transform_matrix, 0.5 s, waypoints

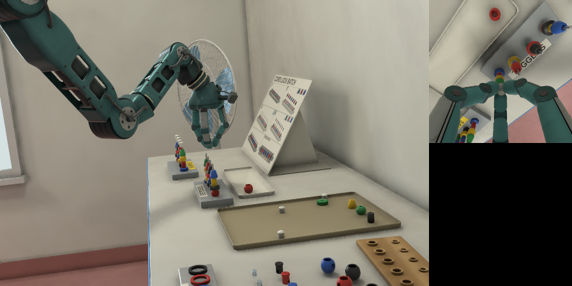R 494 298 914, 0 -1 -100, -99 -10 0, 6, tips 0 -11 151, 11 6 151, -9 5 151. Base. Camera 182 -1030 1163, 23 96 -18, 96 -25 -9
matrix: 0.100 -0.995 0.004 0.494 -0.995 -0.100 -0.008 0.298 0.008 -0.003 -1.000 0.914; gripper: 0.006; thumb: 0.000 -0.011 0.151; index: 0.011 0.006 0.151; middle: -0.009 0.005 0.151
base: 0.000 0.000 0.000

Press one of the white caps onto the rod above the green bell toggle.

matrix: 0.135 -0.991 0.003 0.485 -0.991 -0.135 0.001 0.315 -0.001 -0.004 -1.000 0.913; gripper: 0.014; thumb: 0.000 0.010 0.138; index: -0.016 -0.009 0.131; middle: 0.017 -0.009 0.131
